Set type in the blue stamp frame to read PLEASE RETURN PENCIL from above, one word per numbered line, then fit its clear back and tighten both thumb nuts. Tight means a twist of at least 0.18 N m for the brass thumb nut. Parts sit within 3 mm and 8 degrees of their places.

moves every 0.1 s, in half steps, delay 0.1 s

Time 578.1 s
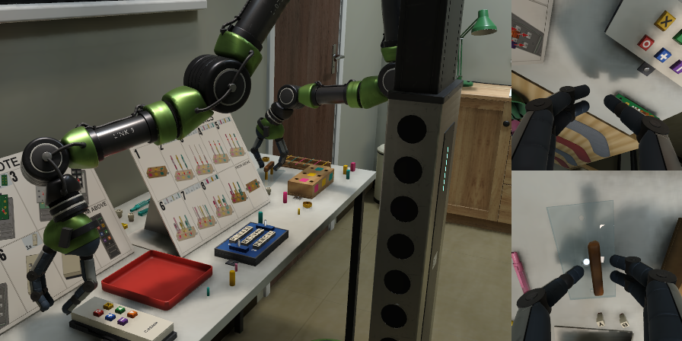C518 R512633687500600500595500468033t500474646i512525647m488525646e599556636 L419622458479594473598521494018t500518646i512483647m488484646e483540519

Rt500505500i500495500m500496500
Rt500505500
Rt500505500i500495500m500496500
Rt500505500i500495500m500496500
Rt500505500i500495500m500496500
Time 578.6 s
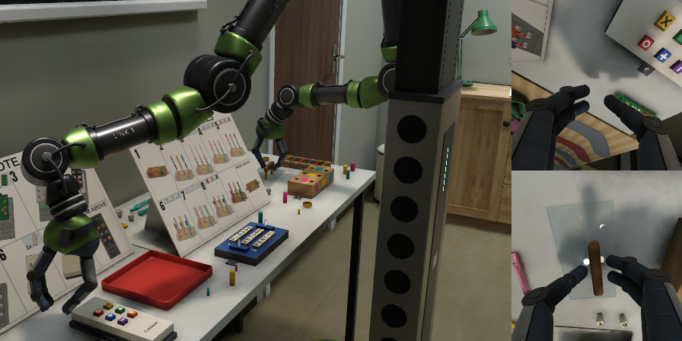C518 R512633687500600500595500468023t500480646i512520647m488520646e599556636 L419622458479594473598521494018t500518646i512483647m488484646e483540519

Rt500505500i500495500m500496500
Rt500505500i500495500m500496500
Rt500505500i500495500m500496500
Rt500500499i500495500m500496500
Rt500499500i500500499m500496501
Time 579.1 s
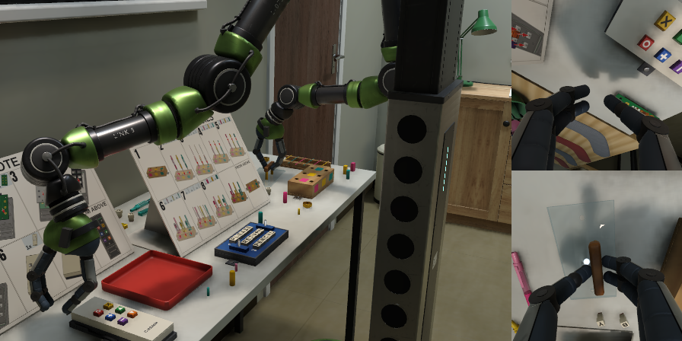C518 R512633687500600500595500468012t500486646i512514647m488515646e599556636 L419622458479594473598521494018t500518646i512483647m488484646e483540519

Rt500503499i500498499m500499500
Rt500511496i500494497m500496498
Rt500517493i500489496m500492496
Rt500518492i500487495m500489495
Rt500516493m500488495
Ri500486495
hold
R503498501
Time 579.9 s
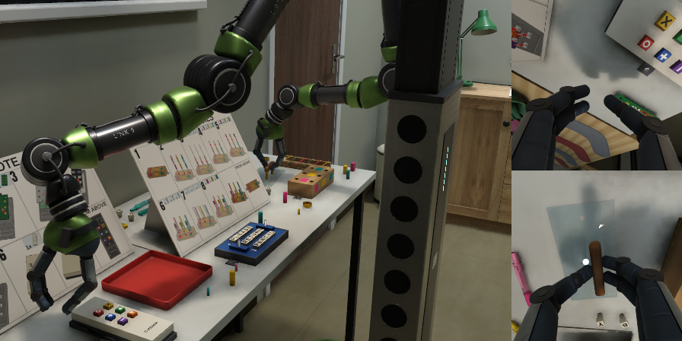C518 R512634687500600500595500468009t500488645i512514646m488514646e599556636 L419622458479594473598521494018t500518646i512483647m488484646e483540519

R503488501
R503474501
R505438496504488500500
R511402486509470500500
R528394461512452497500
R549412433507440492500
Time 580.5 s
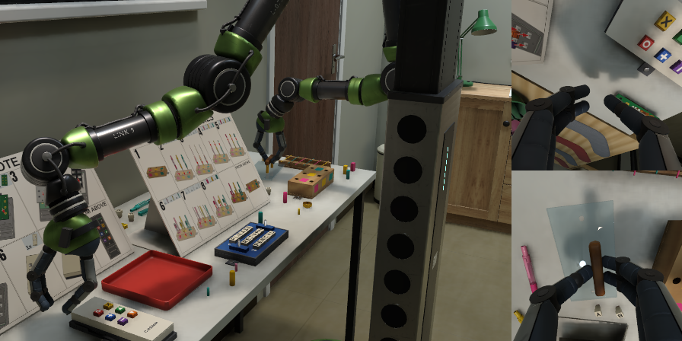C518 R512625686500600502596501473008t500488645i512513647m488514646e602555635 L419622458479594473598521494018t500518646i512483647m488484646e483540519

R563440413505434487500
R569456406501432484500
R568466405500430485500
R565470406496430486500
R555472404493430490500
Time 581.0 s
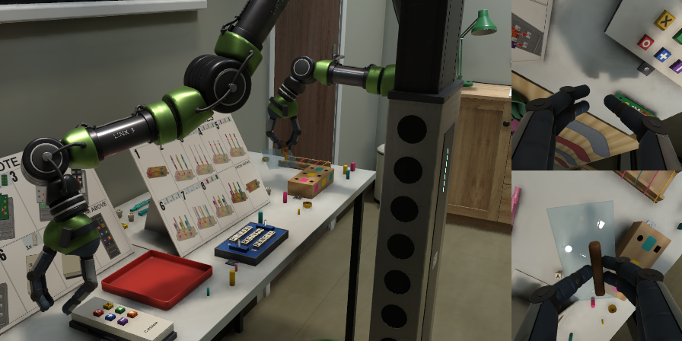C518 R523611670505600508598493518008t500488645i512513647m488514646e615551631 L420622458479594473598521494018t500518646i512483647m488484646e483540519

R543474403491430491500
R525478402489430496500
R509482401488430497500
R496486401485430500500
R486490398486430502500
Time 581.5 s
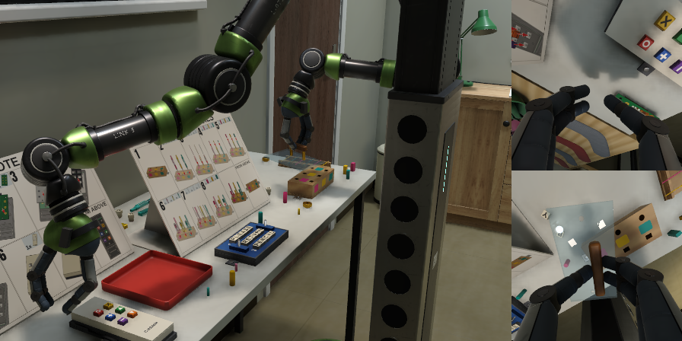C518 R531606650507600507577490563008t500488645i512513647m488514646e625547638 L420622458479594473598521494018t500518646i512483647m488484646e483540519

R480492399486430502500
R473496398486430504500
R468500398488430503500
R465504395490430502500
R460510395492430502500t500514494m500487495
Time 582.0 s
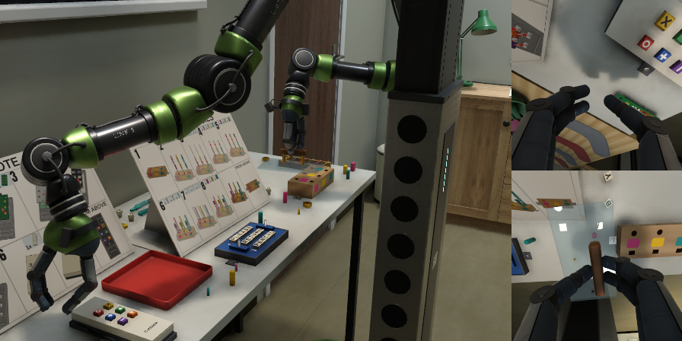C518 R526605629503600501537498593008t500488645i512513647m488514646e617551650 L419622458479594473598521494018t500518646i512483647m488484646e483540519

R458516394494430501500
R454520396495430503500
R453520394496430502500
R452520392496430502500
R454520391498430501500
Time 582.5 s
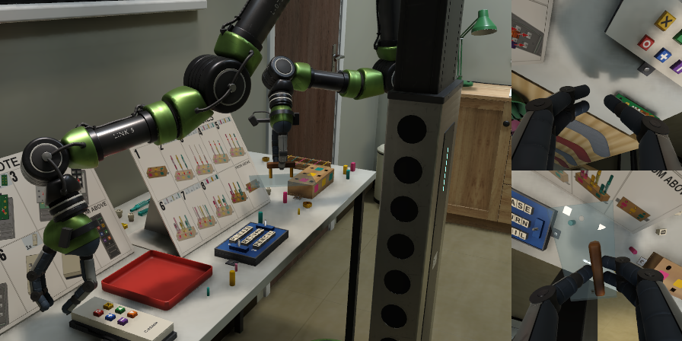C518 R517608608502600499487501599008t500488645i512513647m488514646e596557653 L419622458479594473598521494018t500518646i512483647m488484646e483540519

R454520391498430501500
R454520391500430500500
R452520392500430500500
R451520390500430500500
R451522388498432501500
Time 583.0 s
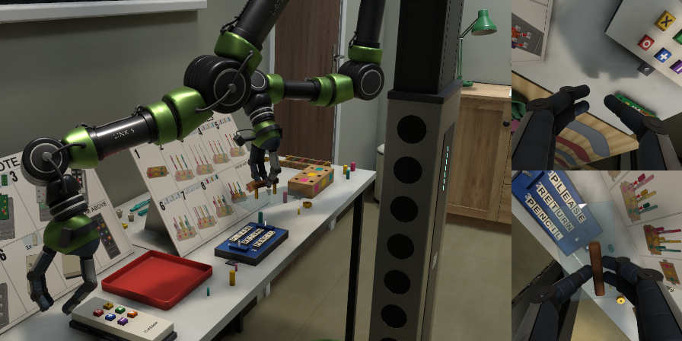C518 R506613585502600500441501580008t500488645i512513647m488514646e570558642 L419622458479594473598521494018t500518646i512483647m488484646e483540520

R451524390499438503500
R462524409497450503500
R475522437499466503500
R491520467498480501500 L503496503
R498516486
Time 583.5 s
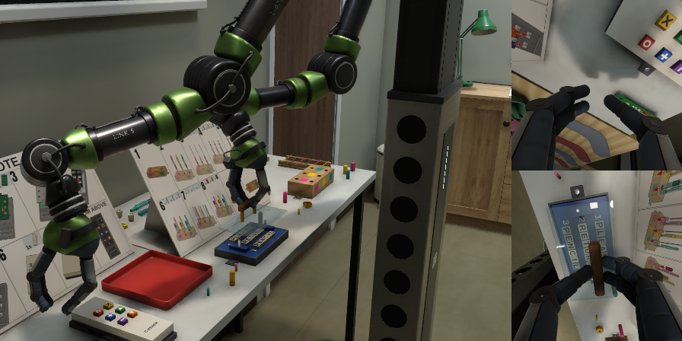C518 R497619565500600501413500550008t500488645i512513647m488514646e550550625 L419622458479594473598521494018t500518646i512483647m488484646e484540520

R501512497
hold
hold
hold
hold
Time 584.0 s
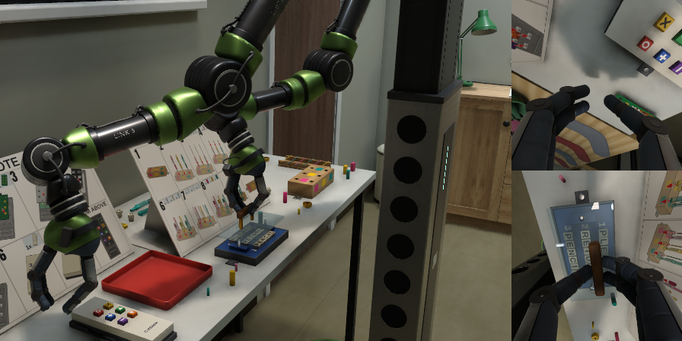C518 R496621563500600500411500546008t500488645i512513647m488514646e548549623 L420622458479594473598521494018t500518646i512483647m488484646e484541520

hold
hold
R505502502498502501500
R506506499
R506510499
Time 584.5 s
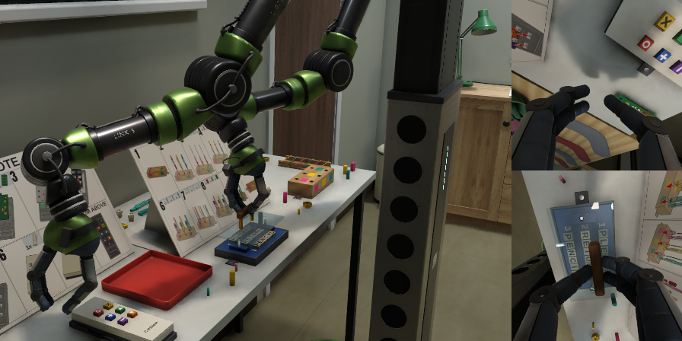C518 R496622563500600500412500547008t500488645i512513647m488514646e548549623 L419622458479594473598521494018t500518646i512483647m488484646e484541520

R506512499501502502500
R504514500
R504514500
R504514500m500487494
R503512501498500501500
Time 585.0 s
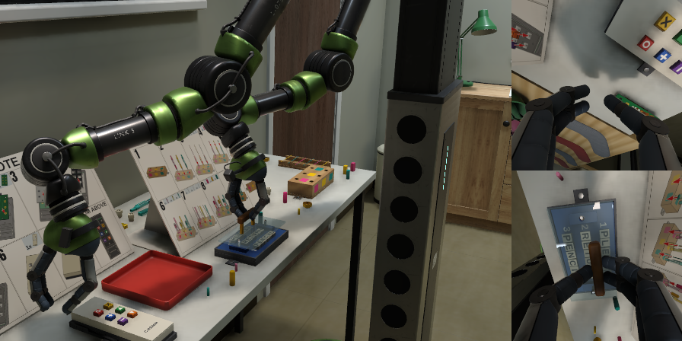C518 R497625563499600500412499548008t500488645i512513647m488514646e548549623 L419622458479594473598521494018t500518646i512483647m488484646e484541520

R503508501
R503504501
hold
hold
R503498501
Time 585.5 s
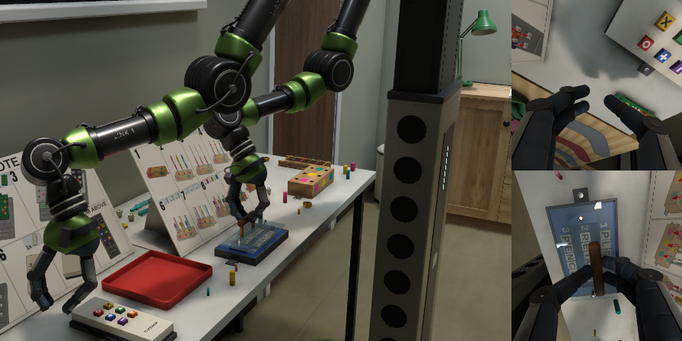C518 R497626563499600500412500548008t500488645i512513647m488514646e548549623 L419622458479594473598521494018t500518646i512483647m488484646e484541520

hold
Rt500509497i500491497m500491497
Rt500502499i500498499m500498499
Rt500499500i500501500m500501500
Rt500498500i500503500m500503500
Rt500497500i500503500m500503500
Rt500494500i500505500m500505500
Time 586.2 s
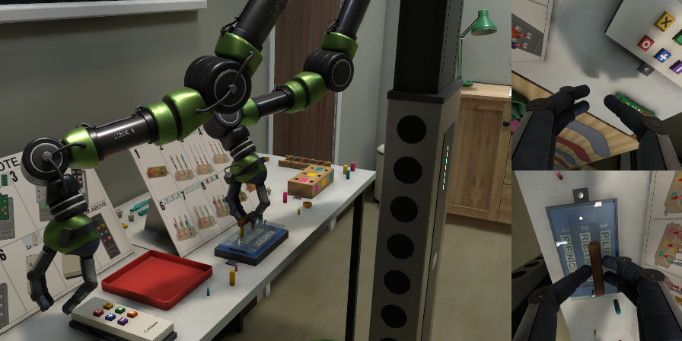C518 R497626563499600500412500548013t500485646i512516647m488516646e548549623 L419622458479594473598521494018t500518646i512483647m488484646e484541520

Rt500487500i500511500m500511500
Rm500509500
hold
Rm500503500
hold
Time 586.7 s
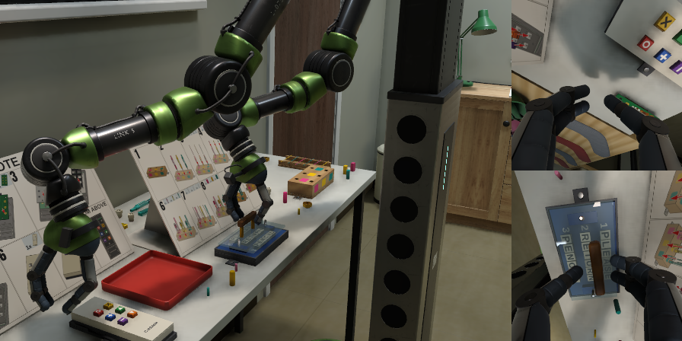C518 R497626563499600500412500548037t500472646i512526647m488526646e548549623 L419622458479594473598521494018t500518646i512483647m488484646e484541520

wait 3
R503496501
R503486501
R508476516499494503500
R524474562496478506500
R540478609495464513500
R548484645492456521500
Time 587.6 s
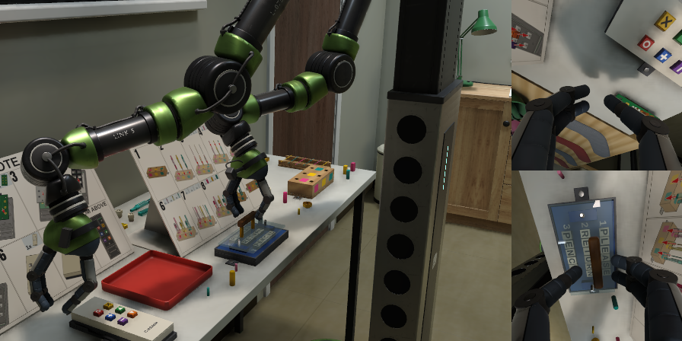C518 R498623565498600499410499544037t500472646i512527647m488527646e551551625 L419622458479594473598521494018t500518646i512483647m488484646e484541520

R548488661493456528500
R545492664494456534500
R541494664497456537500
R539494665503452536500
R538494663509450533500
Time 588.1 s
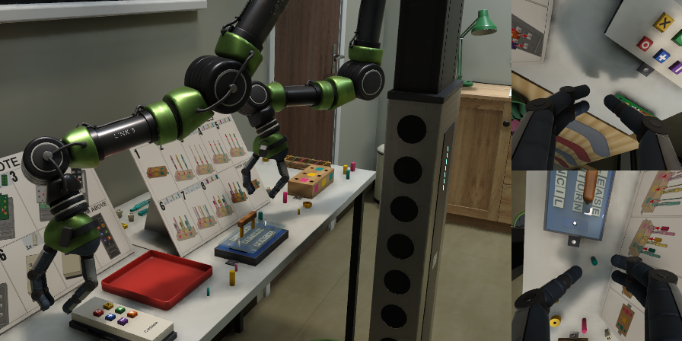C518 R506621596480598490403482516038t500472646i512527647m488527646e576558645 L420622458478594473598521494018t500518646i512483647m488484646e484540520

R538496663515446528500
R538496663521444521500
R534496663527442510500
R529498663529444502500
R518500663531448490500
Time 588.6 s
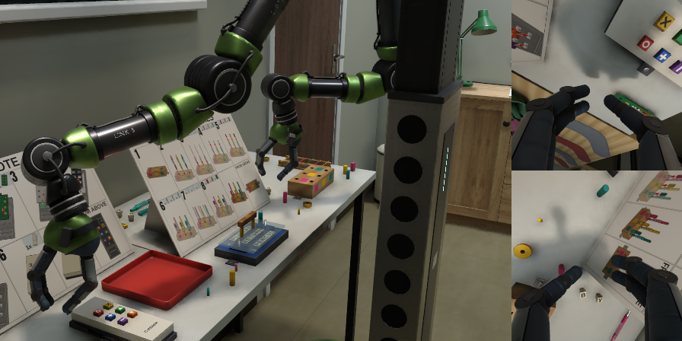C518 R513620630467594488409465477038t500472646i512527647m488527646e599557652 L420622458478594473598521494018t500518646i512483647m488484646e483540520

R512502664529452482500
R502504667527454477500
R496506667523456474500
R490508670521456473500
R488510669518456476500
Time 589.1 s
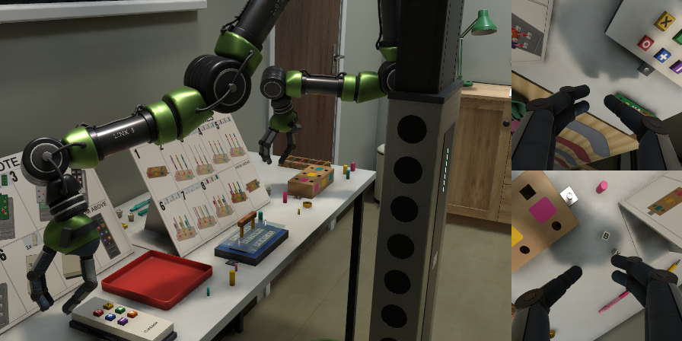C518 R515620663480598494421481442038t500472646i512527647m488527646e598557646 L419622458478594473598521494018t500518646i512483647m488484646e483540520

R488510669513454481500
R488510669510452484500
R488510669509450487500
R488510669510448489500
R488512669509450491500
